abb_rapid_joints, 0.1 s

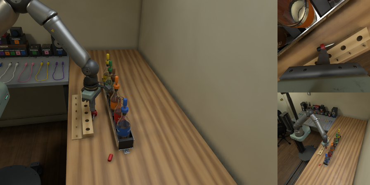R joints -16 42 -26 104 26 40 5, 553 -35 46, 0 -1 -100, -50 -87 0, 0. Torso joints 511. Base. Camera 516 -839 655, 27 80 -53, 96 -27 9
MoveAbsJ [-15.9,41.7,-25.9,104.3,26.4,39.9,4.9], vmax, fine, tool0;
g_MoveTo 0.0;
Set_torso [511.2];
Set_base [0.0,0.0,0.0];

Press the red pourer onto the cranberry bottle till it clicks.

MoveAbsJ [-15.6,42.4,-25.4,104.3,26.8,39.1,4.6], vmax, fine, tool0;
Set_base [0.0,-0.1,0.0];
